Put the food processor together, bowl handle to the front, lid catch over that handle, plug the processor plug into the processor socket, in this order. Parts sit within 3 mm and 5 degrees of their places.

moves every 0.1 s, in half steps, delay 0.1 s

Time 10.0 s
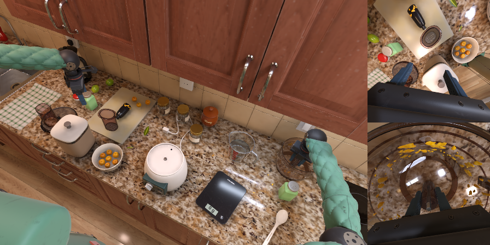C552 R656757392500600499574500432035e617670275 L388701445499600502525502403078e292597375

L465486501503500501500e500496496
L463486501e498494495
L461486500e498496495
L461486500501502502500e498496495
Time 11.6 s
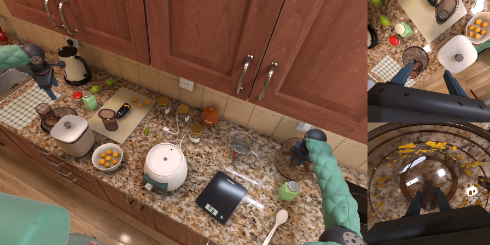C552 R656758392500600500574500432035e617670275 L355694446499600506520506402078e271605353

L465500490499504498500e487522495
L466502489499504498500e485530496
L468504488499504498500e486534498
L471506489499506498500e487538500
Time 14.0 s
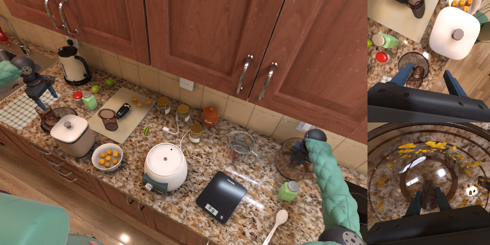C552 R656758392500600499574500432035e617670275 L347709441511599498476500403078e257646346

L525502502500516500500
L527500501502516499500
L527498501502516499500
L528496503500516500500
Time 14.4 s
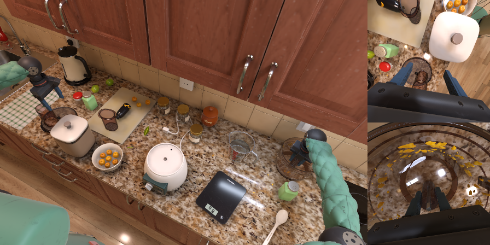C552 R656758392500600499574500432035e617670275 L352710442511599497464501407078e259650351

Re494508520 L528496505500516500500e524530542
Re492500521 L528494503503514501500e523522540
L530492504503516501500e525522541
L532492503503518501500e525520546
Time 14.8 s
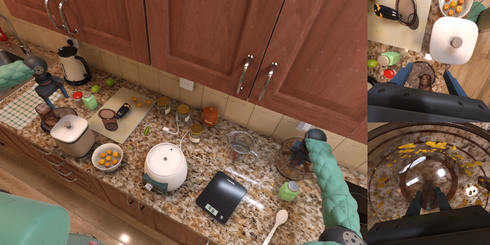C552 R656758392500600500574500432035e617670275 L358710443511599496455501411078e262654355

L528492505502516504500e524516542
L526490504502514504500e523512540
L523488503503514501500e524508538
L523488503503514501500e521504537
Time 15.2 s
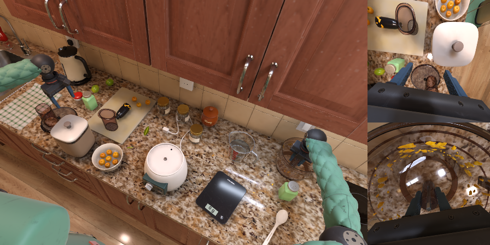C552 R656758392500600499574500432035e617669275 L364709445508600496445501417078e265656361

L521488502502512504500
L521488502502512504500
L521488502503512501500
L519486502503510501500e522498534
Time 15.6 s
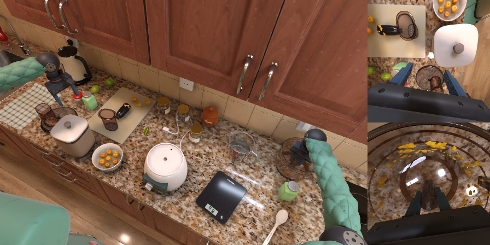C552 R656758392500600499574500432035e617669275 L369707446506600496437501423078e268656365

L516486501502510504500e521494532
L514486502502510504500
L514490502502510504500
L514488502503508503500
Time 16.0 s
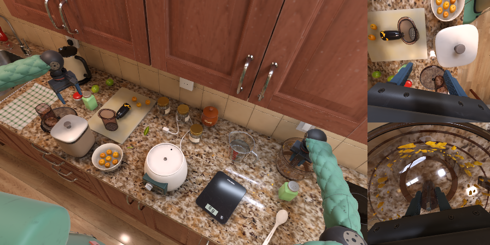C552 R656758392500600499574500432035e617669275 L373704447504600498430501429078e271655369

L512488501503508501500e520496528
L511488499501506502500e518494525
L509488500501506502500e521496526
L508490498501506502500e518498525
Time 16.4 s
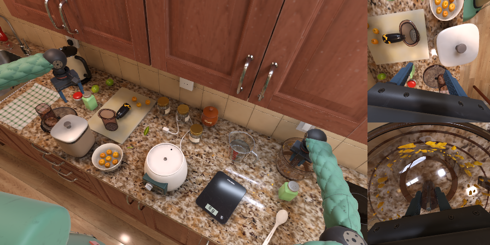C552 R656758392500600499574500432035e617670275 L375703448502600499427501432078e272654371

L506492499501506502500e518498525
L506492499501504502500e517500523
L506490499503504501500e516500521
Le515498519
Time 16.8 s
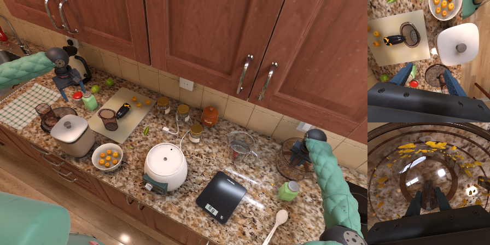C552 R656758392500600499574500432035e617669275 L377701448501600499424500435078e274653373

L503494497501502502500
hold
hold
L499496498
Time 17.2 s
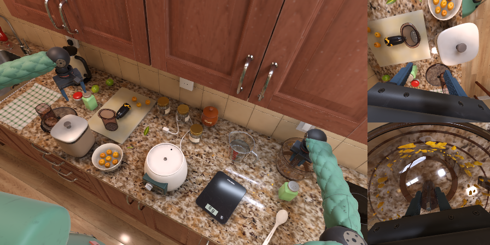C552 R656758392500600499574500432035e617669275 L377701448500600500423500436078e274653373

hold
hold
hold
L501496497
L504496498
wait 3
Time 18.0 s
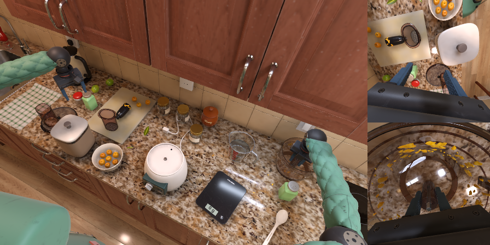C552 R656758392500600499574500432035e617669275 L378701449500600500423500436078e275653374

R499474498 L512510508500506500500
R498448496 L526526519499514498500
R495410494 L543544531497534497500
R486388489 L551554540494552496500e561510567
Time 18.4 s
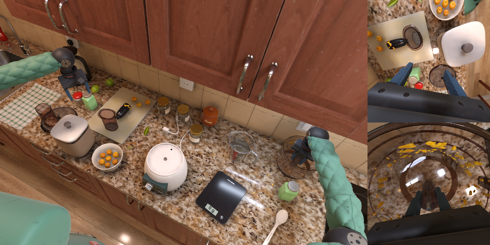C552 R656751392500600499574499432035e617668274 L382705452501600499418500443078e277653377

R470380483 L561562547492562497500
R453394473500504500500 L565568552493564499500
R433416460500514500500 L569576554491564500500
R417436452500526500500 L570578556490562498500
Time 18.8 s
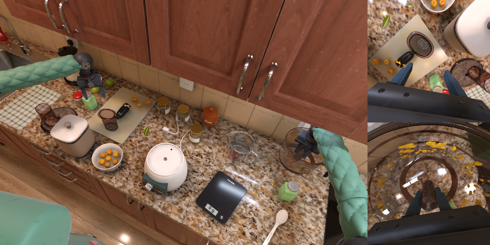C552 R646728387501600499570499429035e621657262 L397722464499600491400499491078e295658393

R403458446501542502500e508484455 L571578555491560500500e613532578
R392472442501556502500e509490456 L572580557491560500500e623534576
R390484442501562502500e506498464 L568578557494552501500e620536566
R386488442498566501500e503500472 L564578554494544501500e621538559
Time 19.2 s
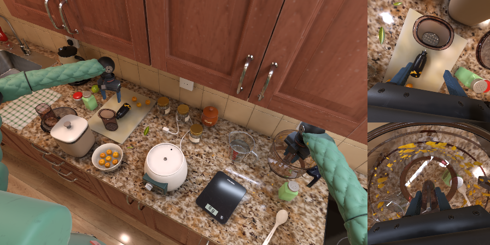C552 R628722377501600500544500410035e623654251 L411737475495599485404500529078e311663404

R383492446498566501500e502502479 L553564544498528501500
R380492449501566502500e500504487 L536550530500514500500
R377490453501566502500e500504496 L516536515
R374488456499564503500e500504504 L503524503502502499500
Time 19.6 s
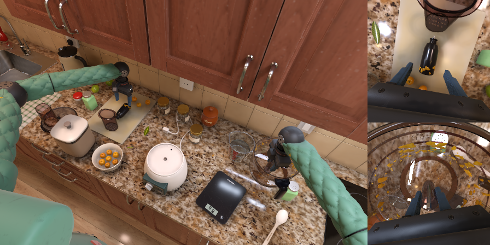C552 R604722367500600500496500400035e624654241 L421751484492598483411500546078e328668412

R372486461498556501500e499500522 L497510497
R371484469498544501500
R369482478498528501500 L497500499
R365480484499514503500
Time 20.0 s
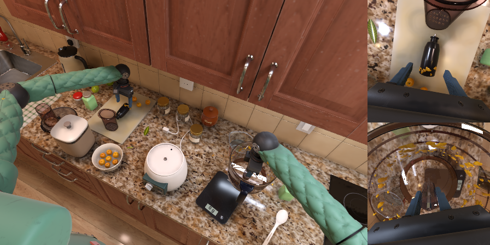C552 R577720359500600500459500409035e624654241 L422753484492598484411500546078e330670413

R367480493
R365478498e490496588
R365476507500500500500e484492604
R368476514e479496613
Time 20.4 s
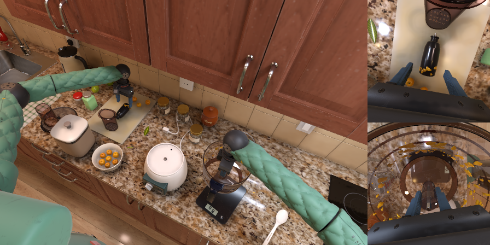C552 R549717359500600500456500410035e623653253 L422753484492598484411500546078e330670413

R368478523e470498626
R375480529e460496630 Le521504508
R372482538e449496640
R379486544e446502632
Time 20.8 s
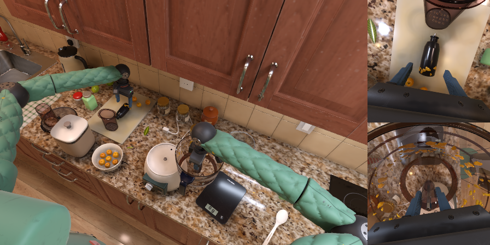C552 R519713366500600500455500411035e615651284 L421754484492598484411500546078e330670413

R380490550e434502636 Le520514506
R385498552e432508626
R405504548e435512604 L500498496
R427506542e443512583
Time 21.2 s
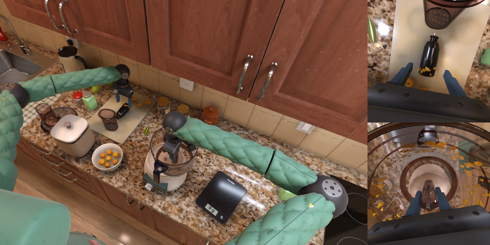C552 R497713377500600499455499410035e604651305 L421753484492598484411500546078e330670413

R460510523e465516549
R484510507e480516524
R498504501e493512510
Re494508507
